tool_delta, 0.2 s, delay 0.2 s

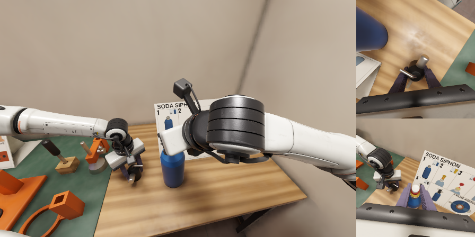R -23 274 274, -35 69 63, 87 0 49, 31. L -195 515 282, -1 100 0, -71 -1 -71, 49. Base. Camera 542, 0 60 80, 100 0 0

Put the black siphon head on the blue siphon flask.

R490500510500500500490 L500500500500500500490 B500500500
